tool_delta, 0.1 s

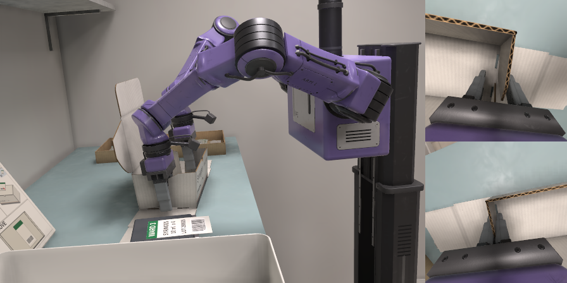R -89 346 1241, 11 99 -2, -11 0 -99, 7. L -135 369 999, 10 99 -1, -12 0 -99, 46. Base. Camera 391, -2 22 98, 100 7 0

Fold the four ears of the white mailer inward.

R498501506500501500499 L498501500500510500460 B500500500
